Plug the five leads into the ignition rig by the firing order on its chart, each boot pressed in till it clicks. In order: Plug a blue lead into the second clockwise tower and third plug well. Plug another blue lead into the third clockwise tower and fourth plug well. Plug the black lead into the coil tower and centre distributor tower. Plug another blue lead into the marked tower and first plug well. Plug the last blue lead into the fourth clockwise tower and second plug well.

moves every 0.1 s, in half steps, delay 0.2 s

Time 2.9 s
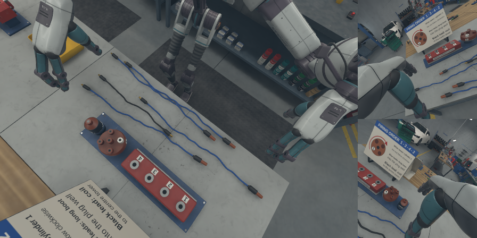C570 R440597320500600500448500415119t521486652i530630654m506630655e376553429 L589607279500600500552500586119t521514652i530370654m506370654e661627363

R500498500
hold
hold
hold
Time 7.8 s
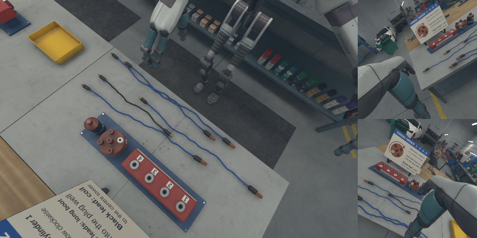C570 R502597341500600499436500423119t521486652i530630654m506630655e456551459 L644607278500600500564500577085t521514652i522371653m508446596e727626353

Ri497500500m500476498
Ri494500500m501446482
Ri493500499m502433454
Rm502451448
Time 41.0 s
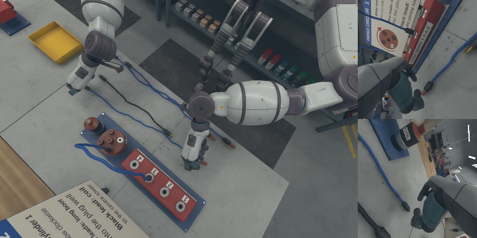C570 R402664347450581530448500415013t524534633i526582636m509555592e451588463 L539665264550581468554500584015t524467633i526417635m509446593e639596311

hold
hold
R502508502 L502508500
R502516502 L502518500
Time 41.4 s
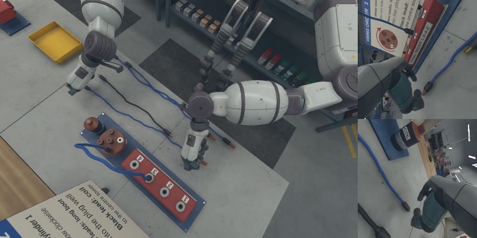C570 R402664347450581530448500415013t524534633i526582636m509555592e451588463 L539665264550581468554500584015t524467633i526417635m509446593e639596311

R502530502 L502530500
R502536502 L500536498
R502538502 L500538498
R500530500 L500532500
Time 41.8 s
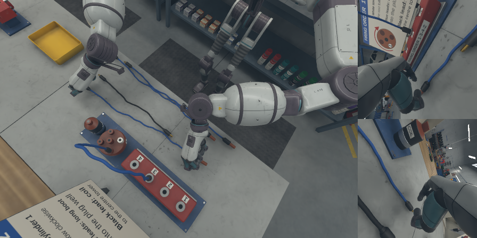C570 R402669347450581531448500415013t524534633i526582636m509555592e451591463 L540670264550581469553500584015t524467633i526417635m509446593e638599311

R500524500 L502526500
R500522500e503506494 L502524500e500504500
R500518500 L500518500
R502514500i500501500 L500510500
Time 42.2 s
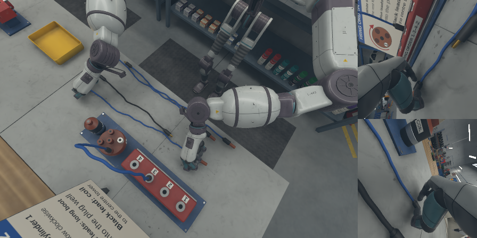C570 R402675347450581530448500415013t524534633i526581635m509555592e451593462 L540676263550581468553500585015t524467633i526417635m509446593e638601312

Li500499501
L500508500t500501501
Ri500500501
Li500500501
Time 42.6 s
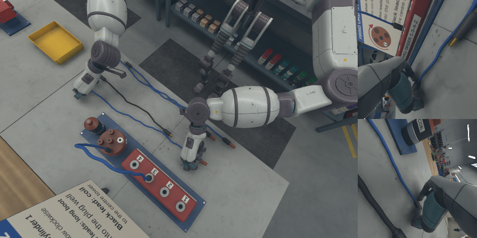C570 R402675348450581530448499415013t524535633i526582635m509555592e451594462 L540677264550581468553501585015t524467633i526416635m509446593e637601312

hold
R500508498 L500506498
R500504498t500501500i500499501 L500504498t500499501i500501501
Rt500505500i500496501 Lt500495500i500504500
Ri501496500 L500504500i500505500
R502504500i501495500
Ri501495500 Li500504501
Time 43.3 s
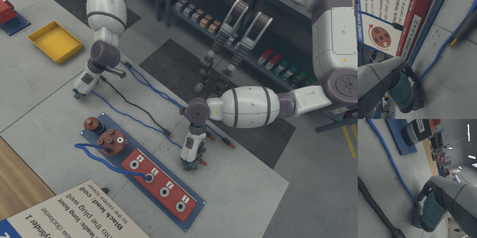C570 R402675347450581530448499415010t524537633i526580635m509555592e451594462 L540677263550581468554500584012t524465633i526418635m509446593e638601311

Ri500495500 Li500504501
Rt500502500i500496500 Lt500499500i501505500
Rt500503500i500496500 Lt500498500i501505500
Rt500500499i500499500 Lt500501500i500501500
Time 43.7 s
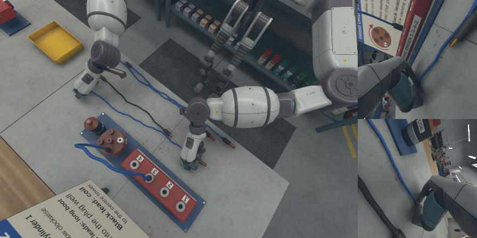C570 R402675347450581530448499415004t524540633i527574635m509555592e451593462 L539676264550581468553501584007t524462633i526423636m509446592e638601312

Rt501505497i501495497m500500498 Lt501497498i501504498m500500499
Rt501509495i502491495m500499496 Lt501492496i501508496m500500496
Rt501511495i502490495 Lt501488495i502511495
Rt501511496i502489496m500500496 Lm500500496
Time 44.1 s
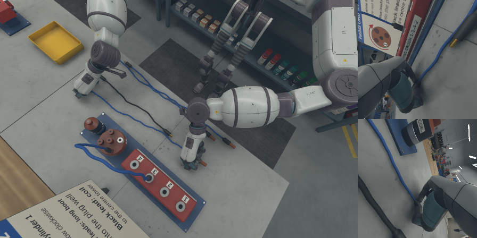C570 R402675347450581530448499415003t524541632i527573634m509555591e451593462 L540677264550581468553500584005t524461632i527425634m509446591e638601312

Rm500500496 Lt501489496i502511495m500500496
Rm500500496 Lm500500496
Rt501511495i502489495m500500496 Lt501489496i502512495m500500496
Lm500500496
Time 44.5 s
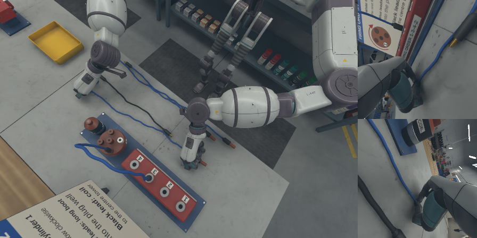C570 R402675347450581530448499415002t524541633i527573635m509554586e451593462 L539677264550581468554500584005t524460632i527425635m509446586e638601312

Rm500500496
L500500500504500504500m500500496
Rm500501497 L498496502507500509500
R500502500 L496488504512500517500t502490496i502510495m500499497
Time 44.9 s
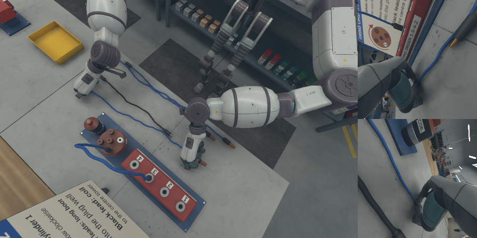C570 R402675347450581530448499415002t524541633i527573635m509554581e451593462 L539676264549582469554500584005t524460633i527425635m509446581e638601311

R500500500 L491478505517502526500t501494498i501506497
R500498502 L491472505519502530500t501495498m500499499
Rt501510496i501490495m500501499 L491472505521500532500e550492499
R500496500t501506498i501494497m500501498 L491472505521500534500t501493498i501507497
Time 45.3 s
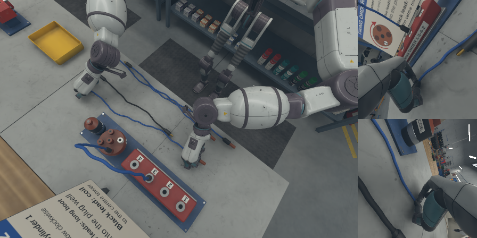C570 R402675347450581530448500415002t524541633i527573635m509555580e451593462 L538674265537590476554500584005t524460633i527425635m509445579e643601311

R500496498t501504498i501495497 L489470507521500534500t501492497i501508496
R500498500i501495498 L487472509523500532500t501491496i502509495
R500498500 L483470510523500532500t501490496i502510495
Rm500500501 L481468512523500534500t501488495i502511494
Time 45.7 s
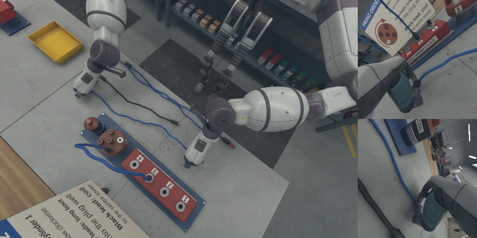C570 R402674347450581530448500415003t524541633i527573635m509556578e451593463 L534667267512599492554500584005t524461633i527425635m509444578e656601311

L481468512521500534500t502488495e536502504
L478468514521500534500i502512494e534504505
L478468514521500534500e530506505
L476468516523500532500
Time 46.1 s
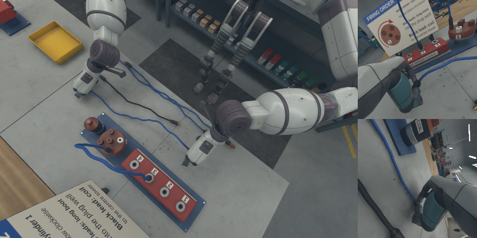C570 R402674347450581530448500415003t524541633i527573635m509556579e451593463 L529661270491599506554500584005t524460633i527425635m509444578e661601312

R500500500 L472472517523500532500
R500496500 L468472519521500534500t501489496i502511495
R500496500 L466472521521500534500t501488496i502512495
R500494500 L463474524521500534500t502488495
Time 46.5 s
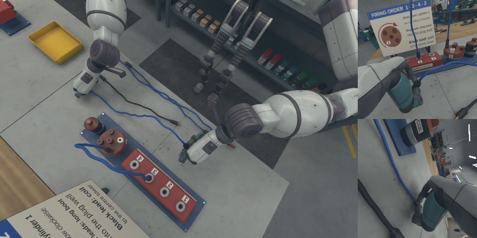C570 R402674347450581530448500415003t524541633i527573635m509556579e451593463 L523654274468592521554500584005t524460633i527425635m509444578e666603313

R500494500500502500500 L463474524521498532500i502512494
R500494500499502494500 L464478522521500530500t502488495e502518504
R500496498493500489500 L466476521517500528500t502489496i502511495
R500494500488500481500t501506498i501495497 L470482519516500524500t502488495i502512494
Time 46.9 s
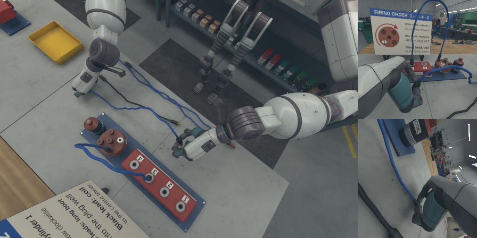C570 R402673347450581531447500415003t524541633i527573635m509556579e451592463 L514647280448579533553500585005t524460633i526425636m509444578e668608314

R502496502483502472500t501505498e493496529 L474484517514500522500t502489496i502511495
R502494502479502468500 L476484514510500519500t502488495i502512494
R502494498479500468500t501507498i501494497 L476484514510500519500t502492497i502508496
R502500500479500468500t501508497i501492496 L476488516512500517500t501495498i501506497
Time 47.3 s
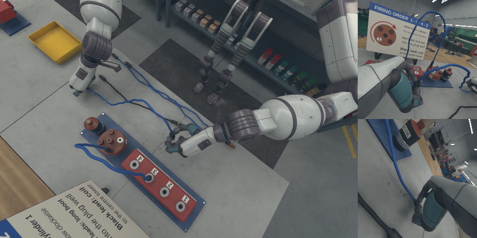C570 R403671347467592521447500415003t525541633i527573635m509556579e450592468 L507642284435564541553500585005t524460633i526425636m509444578e667612315

R502498498479500466500t501509496 L474488515510500517500
R502496500479500466500t501511495i502490495 L476486514508500517500
R506494501479502468500t501512495i502489494 L478488514509500515500
R512492497479502468500e497512528 L481490510507502511500
